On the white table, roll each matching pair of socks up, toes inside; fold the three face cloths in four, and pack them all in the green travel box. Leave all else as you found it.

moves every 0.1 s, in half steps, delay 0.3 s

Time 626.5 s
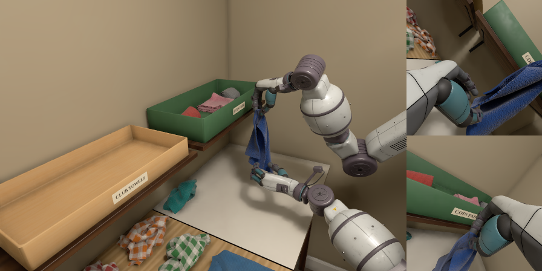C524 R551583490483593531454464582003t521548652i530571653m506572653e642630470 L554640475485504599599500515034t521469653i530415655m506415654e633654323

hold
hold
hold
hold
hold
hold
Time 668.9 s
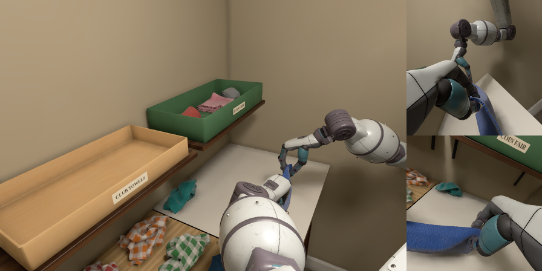C524 R578640468483598493424491565000t522549652i530570654m506570653e711637474 L554640419517587547443547433000t522450652i530430655m506433653e528571272

R525534489500494496500 L532534486492492497500e498494500
R530538487498494496500 L530538487491492495500t500492497e495496505
R525538489498494496500 L523536491491494493500e493498509
R517538494498494496500 L515536496491496491500e497510512
R502534498498492496500 L502534500491496491500
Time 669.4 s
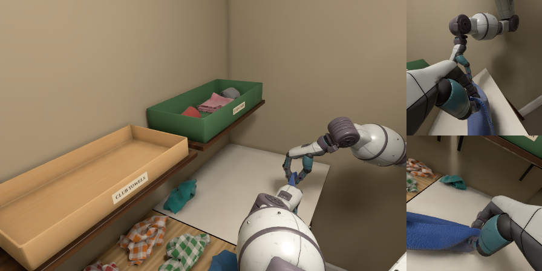C524 R584649466487599492421494562000t522549652i530570654m506570653e719635473 L562649416514589543450544425000t522450652i530430655m506433653e529570271

R481528508496492496500 L481530508493496491500
R464528514495490493500 L466528514495498493500
R458524517495492493500 L458524517497498494500
R457520519495492495500 L457520519
R458518517495494495500 L458518517498498496500
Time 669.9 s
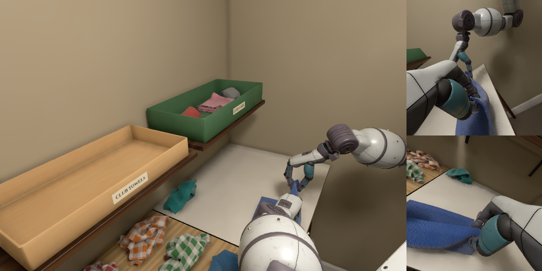C524 R583657466492599489417499556000t522549652i530570654m506570653e719635474 L561657416520591537456542421000t522450652i530430655m506433653e528574274

R457514519495496495500 L460516517498498498500
R458514517495496495500 L460516517496498498500
R460518517495496493500 L460520517496500498500e491510525
R462522516495494493500 L462522518498500496500e493514525
R464526516495494493500 L466526516498498496500
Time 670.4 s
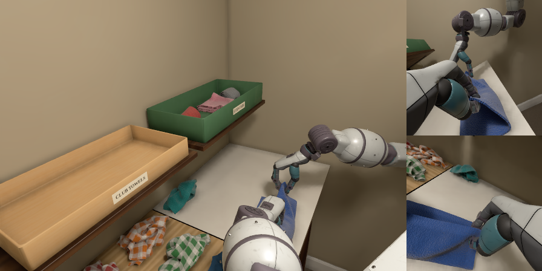C524 R573662470497599484415506552000t522549652i530569654m506570653e708635478 L551662421523591536458542420000t522450652i530430655m506433653e528579279

R468530514495494491500 L468532512496498496500
R470532513495494491500 L472532513496498496500
R477528509497494494500 L477528509
R483524508496496496500 L485522506498498498500
L492512503
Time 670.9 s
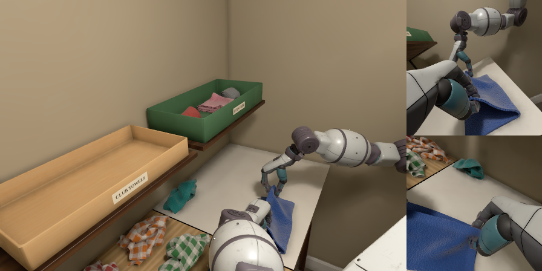C524 R564668474505598479413515547000t522549652i530569654m506570653e697635480 L542669424526590534461542418000t522450652i530430655m506433653e527584286

L496504502
hold
R500500500
hold
R498502500 L500502500
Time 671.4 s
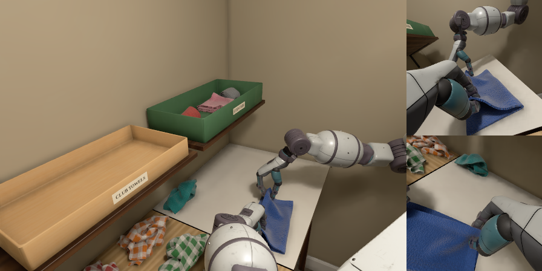C524 R562671475508597478413517545000t522549652i530569654m506570653e694635480 L540672425527590533462542418000t522450652i530430655m506433653e527586287

R498504500500500498500 L498504502
R496508502 L496506502
R494512503500500498500 L492508503500502498500
R491514505498500498500 L492510503
R489516505498498496500 L490512503
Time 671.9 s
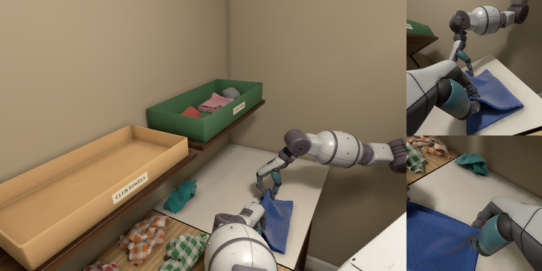C524 R562672475508597478413518546000t522549652i530569654m506570653e693635480 L540672426527590533462542418000t522450652i530430655m506433653e527586288

R489514505 L490512503
R492512503500500498500 L492510503500500498500
R496510502 L496506502
L498502500
R500500500500500500500
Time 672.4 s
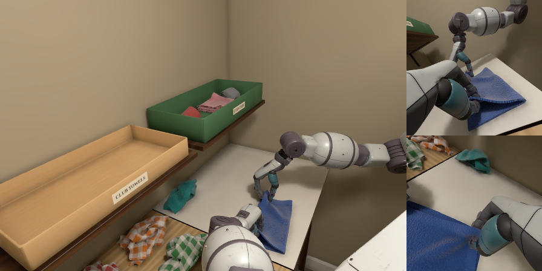C524 R560676476511597477413520545000t522549652i530569654m506570653e690635480 L538675426529590533462543418000t522450652i530430655m506433653e528589290

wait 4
R502500500
hold
hold
hold
R498500500 L498500502
